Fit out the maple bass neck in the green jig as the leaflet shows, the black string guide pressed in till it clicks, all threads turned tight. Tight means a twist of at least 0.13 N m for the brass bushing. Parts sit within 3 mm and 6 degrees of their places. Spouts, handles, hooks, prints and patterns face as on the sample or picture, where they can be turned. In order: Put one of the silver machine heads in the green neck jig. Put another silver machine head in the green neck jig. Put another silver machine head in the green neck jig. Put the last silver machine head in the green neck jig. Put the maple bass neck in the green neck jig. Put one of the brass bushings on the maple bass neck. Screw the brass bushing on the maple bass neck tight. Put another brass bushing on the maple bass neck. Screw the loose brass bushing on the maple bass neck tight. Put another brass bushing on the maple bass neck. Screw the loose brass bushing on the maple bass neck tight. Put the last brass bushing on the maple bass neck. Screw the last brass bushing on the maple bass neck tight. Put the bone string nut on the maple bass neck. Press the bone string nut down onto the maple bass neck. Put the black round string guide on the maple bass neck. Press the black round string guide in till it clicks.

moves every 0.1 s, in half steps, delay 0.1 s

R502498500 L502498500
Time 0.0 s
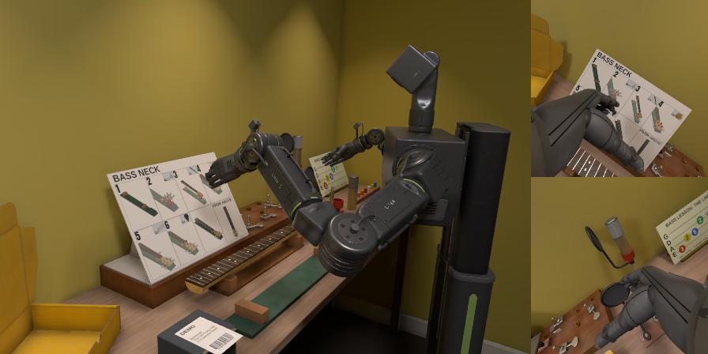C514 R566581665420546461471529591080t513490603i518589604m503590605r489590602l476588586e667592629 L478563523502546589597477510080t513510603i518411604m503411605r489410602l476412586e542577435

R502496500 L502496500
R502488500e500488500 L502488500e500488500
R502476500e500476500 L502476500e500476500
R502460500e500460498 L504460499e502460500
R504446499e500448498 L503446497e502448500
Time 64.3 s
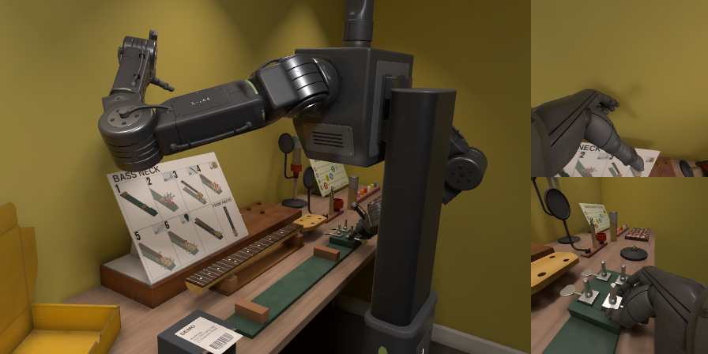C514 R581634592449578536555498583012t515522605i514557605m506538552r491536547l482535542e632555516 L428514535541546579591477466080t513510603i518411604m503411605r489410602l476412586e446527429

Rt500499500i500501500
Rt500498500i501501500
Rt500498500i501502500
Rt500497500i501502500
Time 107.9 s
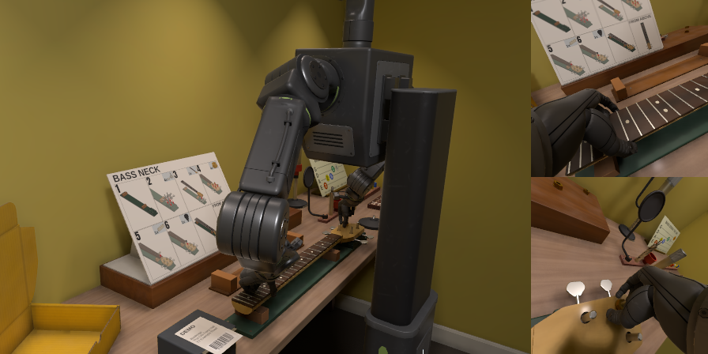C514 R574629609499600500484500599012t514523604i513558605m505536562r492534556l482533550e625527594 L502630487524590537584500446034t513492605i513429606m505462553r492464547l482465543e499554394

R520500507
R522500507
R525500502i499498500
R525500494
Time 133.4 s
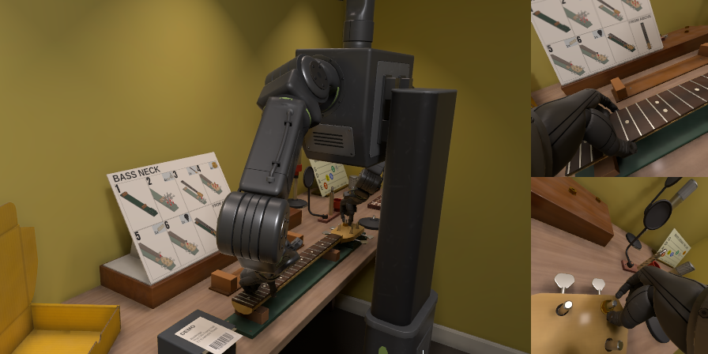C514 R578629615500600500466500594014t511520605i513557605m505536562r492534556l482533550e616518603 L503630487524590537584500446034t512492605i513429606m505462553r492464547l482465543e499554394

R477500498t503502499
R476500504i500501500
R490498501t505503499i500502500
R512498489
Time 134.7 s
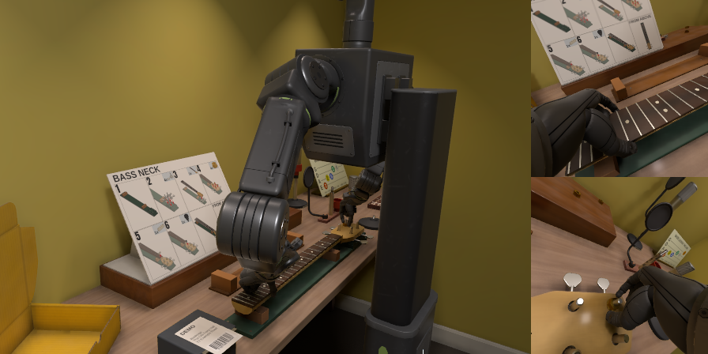C514 R577629612500600501466500594015t513519604i513559605m505536562r492534556l482533550e616518603 L503630487524590537584500446034t513492605i513429606m505462553r492464547l482465543e499554394

R500500500500438500500
R500500498500422500500
R500500498500416500500
R501500498500414500500
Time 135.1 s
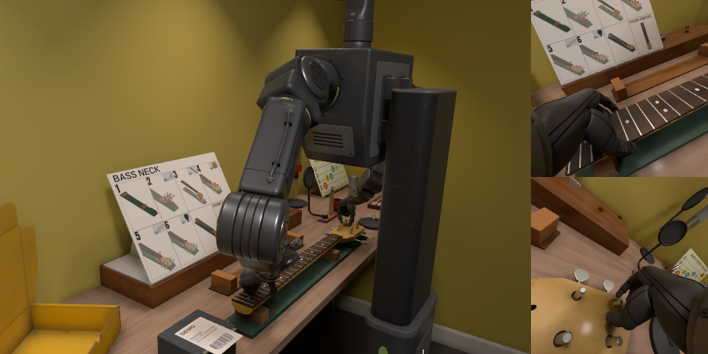C514 R577629612500600501439499579016t513519604i513559605m505536562r492534556l482533550e618517602 L503630487524590537584500446034t513492605i513429606m505462553r492464547l482465543e499554394

R501502498500430498500
hold
R501500498500478498500
hold
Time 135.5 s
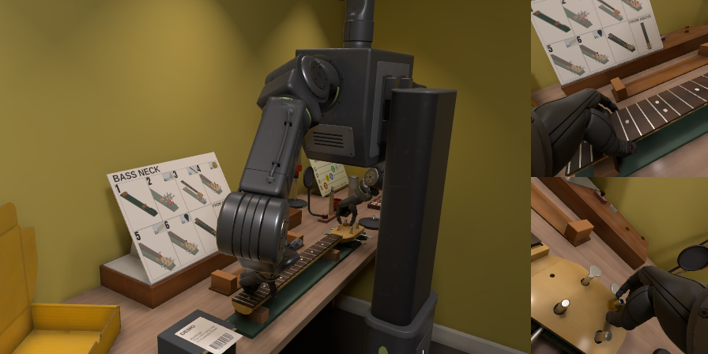C514 R577629612500600501416500555016t513519604i513559605m505536562r492534556l482533550e619515601 L503630487524590537584500446034t513492605i513429606m505462553r492464547l482465543e499554394

Rt500504500i500496500
hold
Ri500496500
Rt500503501i500501500
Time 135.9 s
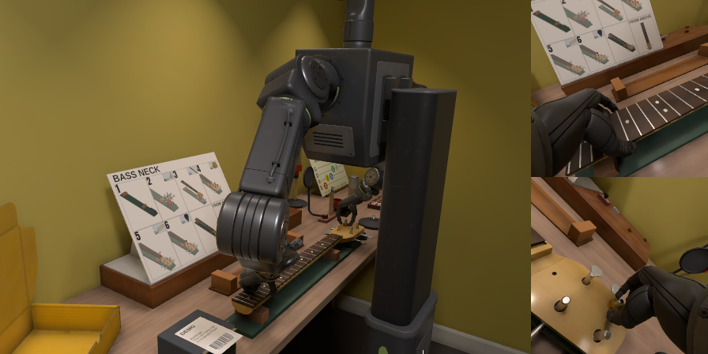C514 R577629612500600500414500552011t513522604i513557605m505536562r492534556l482533550e619515601 L503630487524590537584500446034t513492605i513429606m505462553r492464547l482465543e499554394

Rt500503501
Rt500503500
Rt500506500
Rt500506500
Rt500506498i500494499
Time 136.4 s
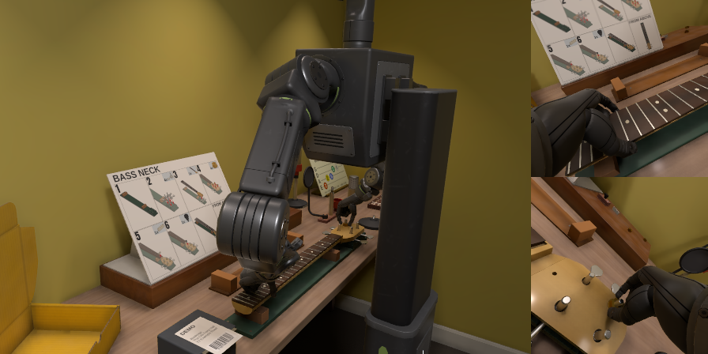C514 R577629612500600500414500552009t513526605i513558605m505536562r492534556l482533550e619515601 L503630487524590537584500446034t513492605i513429606m505462553r492464547l482465543e499554394

Rt502515494i502484495m500500498r500500498l500500498
Rt503523489i504477491m500500497
Rt503525489i504478491r500500497l501500498
Rm500500497l501501498
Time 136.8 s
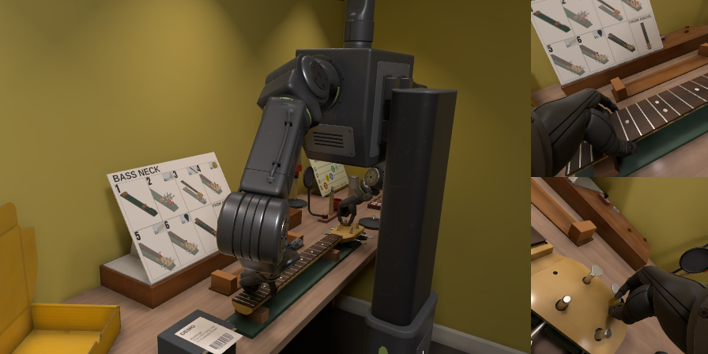C514 R577629612500600500414500552004t513528604i514553604m505536561r492534555l482533549e619515601 L503630487524590537584500446034t513492605i513429606m505462553r492464547l482465543e499554394

Rr500500498
Rt504525489m500500497r500500498l500500498
Rr500500498l500500498
hold
Rt504525488i504480491m500500498r500500498l500500498
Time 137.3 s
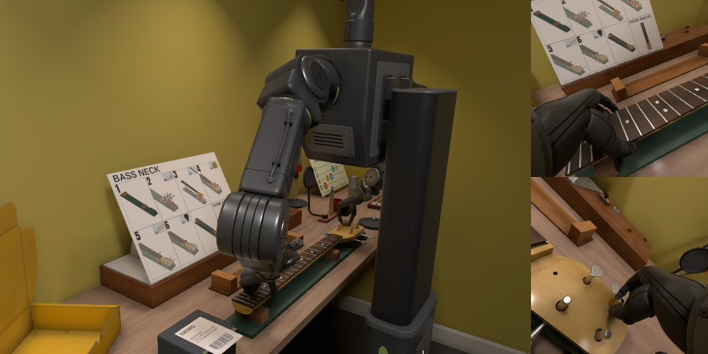C514 R577629612500600500414500552003t512528604i513552604m505536556r492534551l482533546e619515601 L503630487524590537584500446034t512492605i513429606m505462553r492464547l482465543e499554394

hold
R500498500500506500500t505529486i505477489m500500498r500501498l500501498
R500498500500516500500t505529485i505475488m500501498
R500498500500524500500t505530485
R500498500500530500500r499501499l500501499
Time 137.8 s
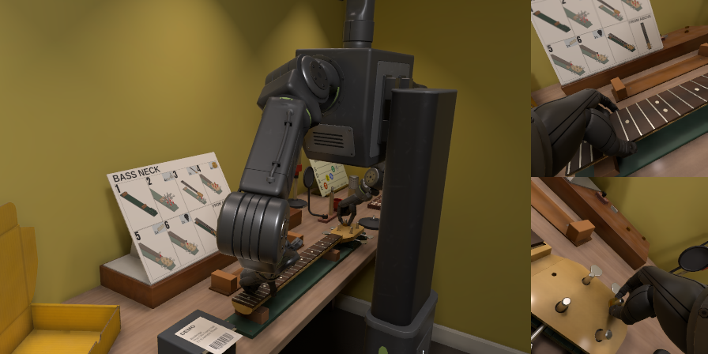C514 R577629612500600500417500555003t512529604i513552604m505537553r492534548l482534543e619515601 L503630487524590537584500446034t513492605i513429606m505462553r492464547l482465543e499554394

R500498500500534500500
R500498500500534500500
R500498500500534500500
R502498501502534500500
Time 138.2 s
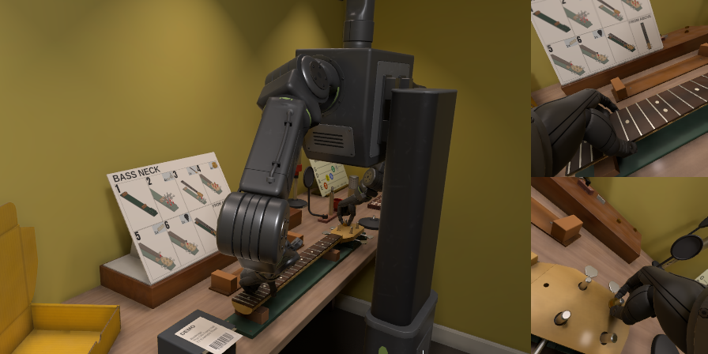C514 R577629612500600500427500568003t510529604i513552604m505537553r491535547l482535543e619515602 L503630487524590537584500446034t513492605i513429606m505462553r492464547l482465543e499554394

R502498501502534500500
R502498501502534500500
R502498501500534500500t508530484r500501499
R502498501500536500500
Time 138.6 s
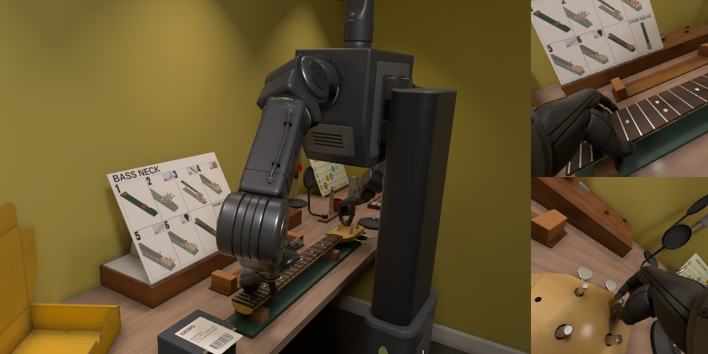C514 R577629612500600500440500580003t510529604i514552604m505537553r491535547l482535543e618516602 L503630487524590537584500446034t513492605i513429606m505462553r492464547l482465543e499554394

R502498501500536500500
R502498501500536500500
R502498501500534500500t510530485i504476488
R504498501500534500500
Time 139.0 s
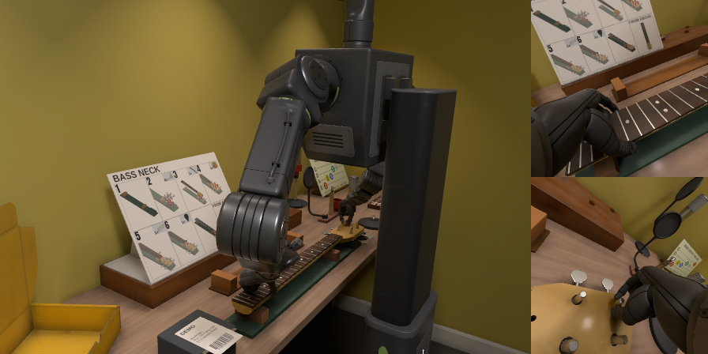C514 R577629612500600500455500589003t509529604i514552604m505537553r491536547l482535542e617518602 L502630487524590537584500446034t513492605i513429606m505462553r492464547l482465543e499554394

R504498501502532500500e486506508
R504498499501528498500
R500502494500524500500e473502515
R503500497500520500500e458494523
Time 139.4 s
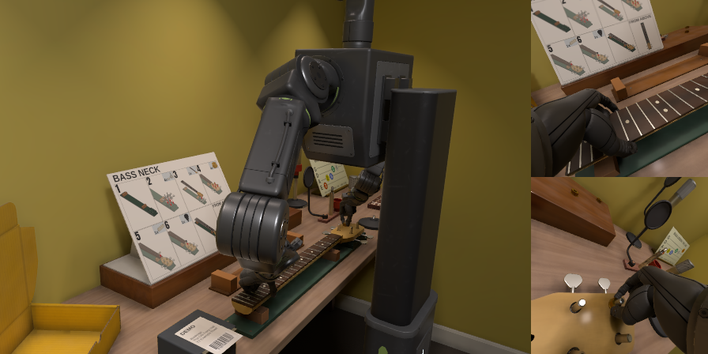C514 R577629612500600500468500595003t510529604i514552604m505537553r491536547l482535542e615519603 L502630487524590537584500446034t513492605i513429606m505462553r492464547l482465543e499554394

R504496501500514500500t512530484e457490524
R505496505
hold
hold
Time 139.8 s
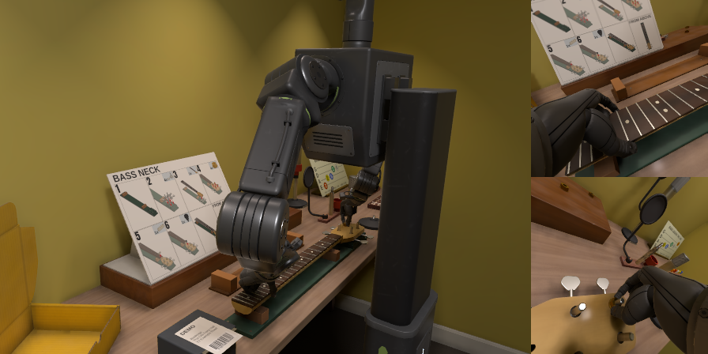C514 R577629611499600500477500597003t510529604i514552604m505537553r491536547l482535542e610518606 L502630488524590537584500446034t513492605i513429606m505462553r492464547l482465543e499554394

hold
hold
R502500500500500500500t512530484
hold
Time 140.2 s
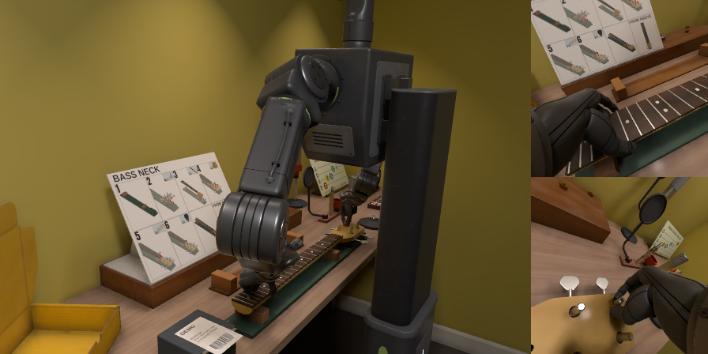C514 R577629612500600500477500597003t511529604i514552604m505537553r491536547l482535542e609518607 L502630487524590537584500446034t513492605i513429606m505462553r492464547l482465543e499554394

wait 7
Rt507516494i501487495
R502496500t499500500i500499500
R502496501500502500500t500499500i500501500
Rt500499500i500502500
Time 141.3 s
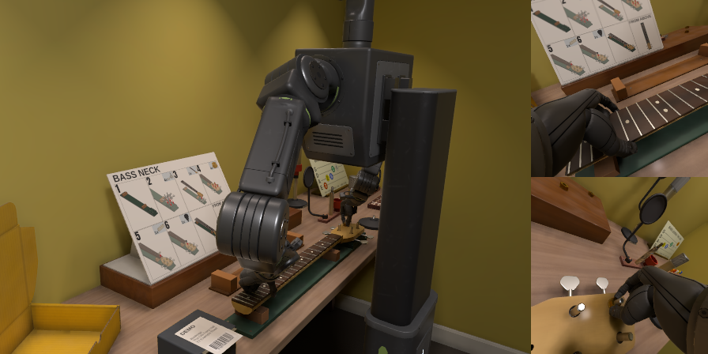C514 R577629612500600500476500597005t511528604i514553604m505537553r491536547l482535542e609518607 L502630487524590537584500446034t513492605i513429606m505462553r492464547l482465543e499554394

Rt501499500i500502500
Rt501498500i500502500
Rt501492500i499506501m500499503r500499503l500499503
Rt501493500m500500505
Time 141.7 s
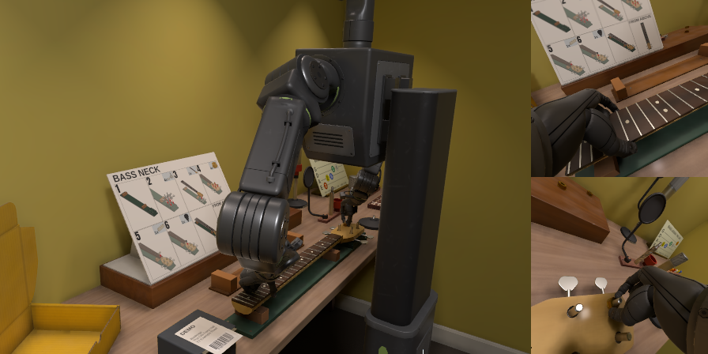C514 R578629612500600500477500597008t511525604i514555605m505537553r491536547l482535542e610518606 L503630487524590537584500446034t513492605i513429606m505462553r492464547l482465543e499554394

Rt501496500i499503500m500500506r500499506l501498505
Ri499499500m500500505r500499504l500499502
R500498498m500500504r500500503
R500496498r500500502l500500501
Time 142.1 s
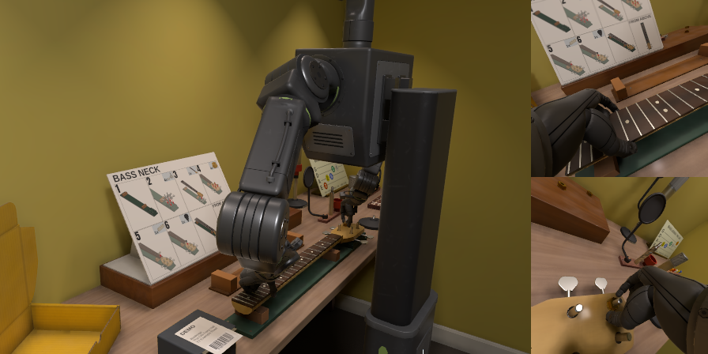C514 R578629612500600500477500597016t512519604i513560605m505537558r492534551l482533547e610518606 L503630487524590537584500446034t513492605i513429606m505462553r492464547l482465543e499554394

Rm500500502
Rr500500502
Rl500500501
Rl500500501
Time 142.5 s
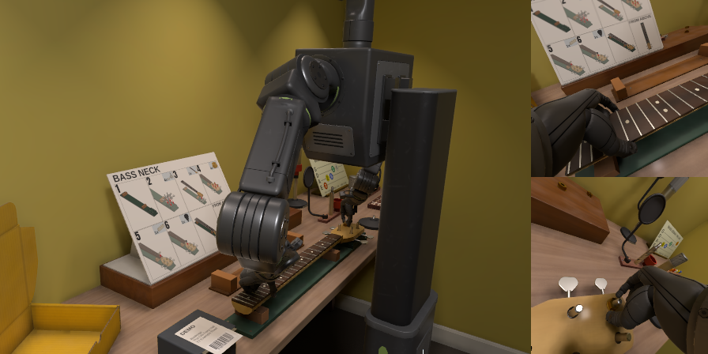C514 R577628612500600500477500597016t512519604i513559605m505536562r492534555l482533548e610517606 L503630487524590537584500446034t513492605i513429606m505462553r492464547l482465543e499554394

Rr500499501l500500501
Rl501500501
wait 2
R500500498500468500500l500500501e526496487
R500500498500436500500
R500500498502406501500e553486472
R500498498502394501500
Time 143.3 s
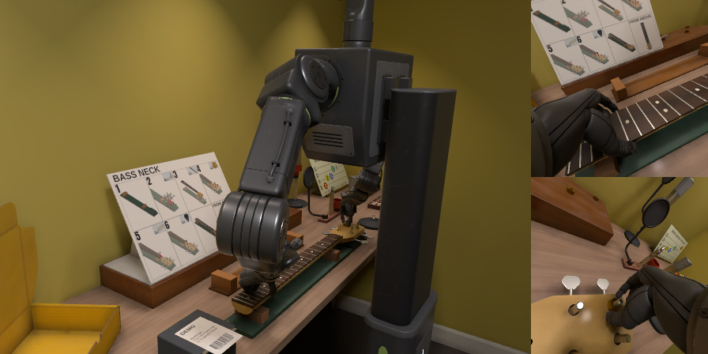C514 R577629612500600500471500596016t512519604i513559605m505536562r492533556l482533550e612517605 L502630487524590537584500446034t513492605i513429606m505462553r492464547l482465543e499554394

R501498498502388501500
R501498498500388500500
R503500497500390498500
R505502497500394498500
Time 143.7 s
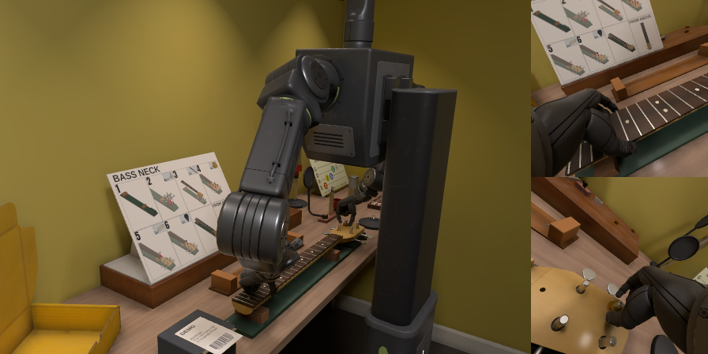C514 R576628612498600501422498562016t512519604i513559605m505536562r492533556l482533550e618515602 L503630487524590537584500446034t513492605i513429606m505462553r492464547l482465543e499554394

R506504499501420496500
R508504498501450496500
hold
Lt502485498
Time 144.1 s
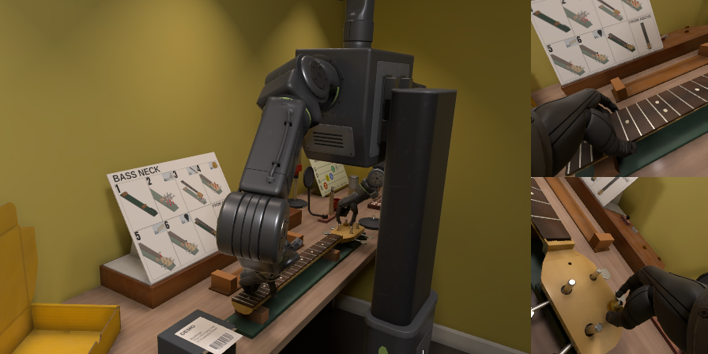C514 R577629612499600500402499520016t512519604i513559605m505536562r492533556l482533550e618514602 L503630487524590537584500446034t512492605i513429606m505462553r492464547l482465543e499554394

hold
hold
hold
hold
R498500500t500503500i500497500
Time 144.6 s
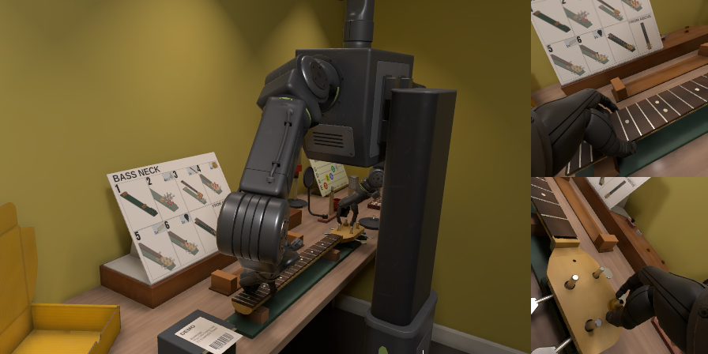C514 R577629612499600500401499516016t512519604i513559605m505536562r492533556l482533550e618514602 L503630487523590537584500446034t513492604i513429606m505462553r492464547l482465543e499554394

Rt500505500i500495500
Ri500495500
Rt500504500i500494500
Rt500499500i500494500
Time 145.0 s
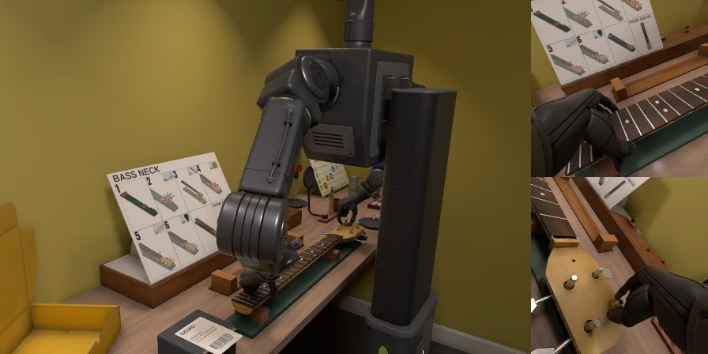C514 R577629612499600500401499516010t513523605i513555606m505537562r492533556l482533550e618514602 L503630487523590537584500446034t513492604i513429606m505462553r492464547l482465543e499554394

Rt500499500i501494500
Ri501493500
Rt500506499i501494498
Rt502516496i503485494m500500498r500500498l500500498
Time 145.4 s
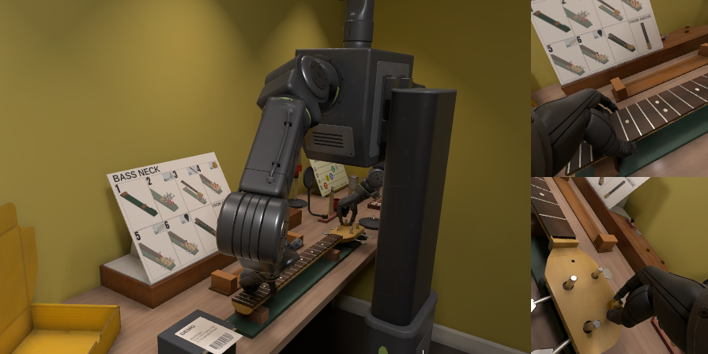C514 R577629612499600500401499516009t512522605i513550607m505537562r492533556l482533550e618514602 L503630487524590537584500446034t513492604i513429606m505462553r492464547l482465543e499554394

Rt503525491i505477488m500500497
Rt503527489i505474486r500500497l501500498
Rm500500497l501501498
Rr500500498
Rm500500497r500500498l500500498
Rr500500498l500500498
R502498500500502500500
Ri505475487m500500498r500500498l500500498
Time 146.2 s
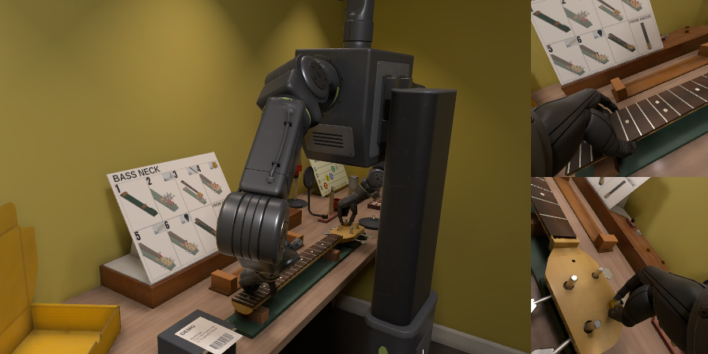C514 R577629612499600500401499516005t512525604i513548605m505537557r492533551l482534546e618514602 L502630487523590537584500446034t513492604i513429606m505462553r492464547l482465543e499554394

hold
Rt505526489m500500498r500501498l500501498
Rt505530486i506470483m500500498
R500498498500506500500t506534483i507466479m500501498
R500498498500514500500t506535482i507466478r500501499
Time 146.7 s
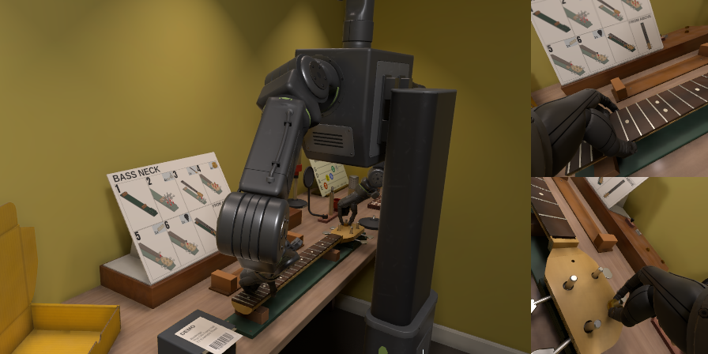C514 R577629612499600500401499517005t512525604i514549605m505537554r492534549l482535543e618514602 L502630487523590537584500446034t513492604i513429606m505462553r492464547l482465543e499554394

R500498500500520500500
R502498500500524500500 L501498498500500498500
R502498500500524500500
R502500500500524500500t508535481r500501499
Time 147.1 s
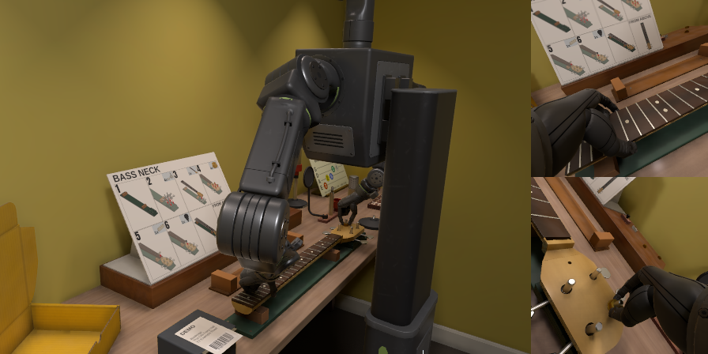C514 R577629612499600500403499525005t510526604i514548605m505538553r492535548l482535543e618514602 L503630487524590537584500446034t513492604i513429606m505462553r492464547l482465543e499554394

R502500500500524500500
R502500500500526500500
R502498500500526500500
R502498500500526500500t512534481i507466478
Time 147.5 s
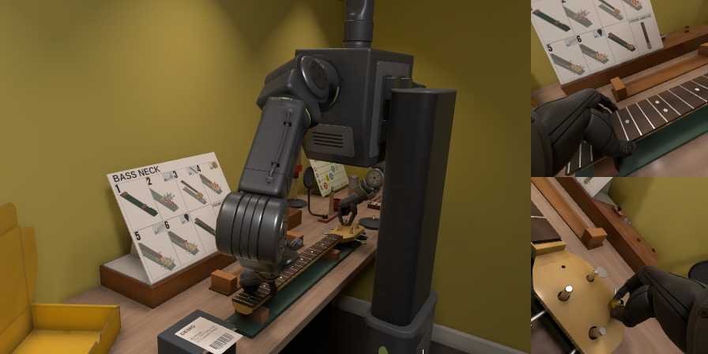C514 R577629612499600500407499536004t509526604i514549606m505538553r492536547l482535543e619514602 L503630487524590537584500446034t513492604i513429606m505462553r492464547l482465543e499554394

R502498501500524500500
R502498501500524500500
R502498501500524500500
R502498501501524498500
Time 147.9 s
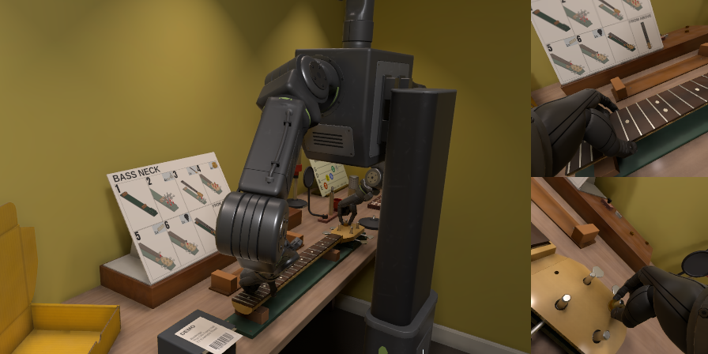C514 R577629612499600500413499549004t507526603i514548606m505538553r492536547l482535543e619515602 L503630487524590537584500446034t513492604i513429606m505462553r492464547l482465543e499554394

R502498501501518498500t515535482
hold
R504500501500506500500
Rt516535481i507467479
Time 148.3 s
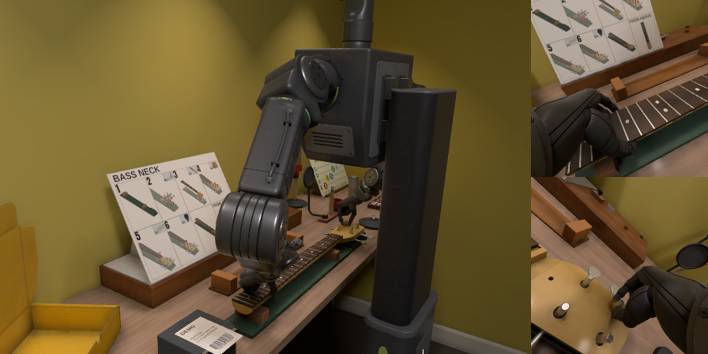C514 R577629612499600500418499557004t507526603i514548605m505538553r492536547l482535543e618515602 L503630487524590537584500446034t513492604i513429606m505462553r492464547l482465543e499554394

hold
Rt517536480
hold
R502498501500508500500
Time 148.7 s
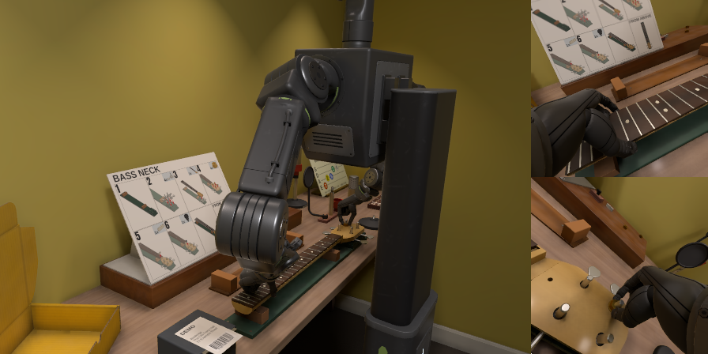C514 R577629612499600500419499558004t507526603i514548605m505538553r492536547l482535543e618515602 L503630487524590537584500446034t513492604i513429606m505462553r492464547l482465543e499554394

R502498501500516500500
R502498501500522500500t518536480
R504498501500524500500
R504498501500526500500
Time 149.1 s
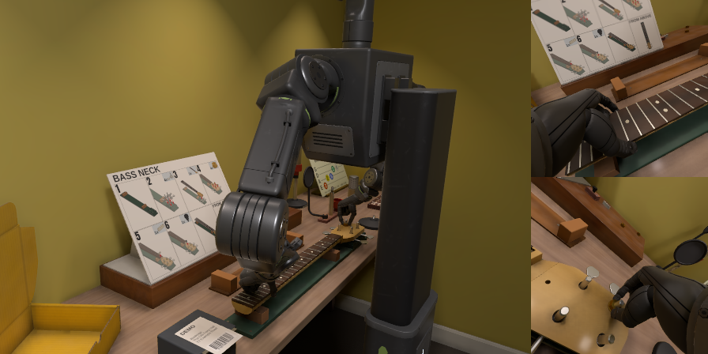C514 R577629612499600500422499562004t508526604i514548605m505538553r492536547l482535543e618515602 L503630487524590537584500446034t513492604i513429606m505462553r492464547l482465543e499554394

R504498499500524500500
R504500499501518498500
hold
hold
